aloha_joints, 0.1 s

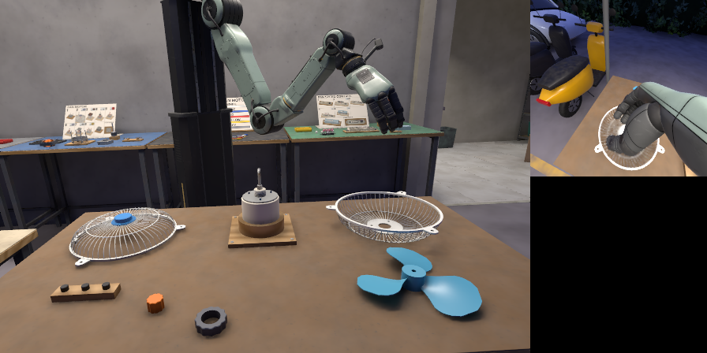R joints -10 21 115 -7 -99 57, 670 114 279, 19 45 -87, 77 -62 -15, 38, tips 20 27 149, 27 84 150, 5 85 150, -16 85 145. Torso joints 766. Base. Camera 1068 -725 390, -71 64 -29, 68 73 -4
[-0.167, 0.373, 2.015, -0.117, -1.731, 0.987, 0.33, 0.020, 0.027, 0.149, 0.027, 0.084, 0.150, 0.005, 0.085, 0.150, -0.016, 0.085, 0.145, 0.766, 0.000, 0.000, 0.000]

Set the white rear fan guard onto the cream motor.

[-0.093, 0.373, 1.949, -0.104, -1.731, 1.080, 0.28, 0.020, 0.030, 0.148, 0.027, 0.082, 0.150, 0.005, 0.082, 0.150, -0.016, 0.082, 0.145, 0.766, 0.000, 0.000, 0.000]
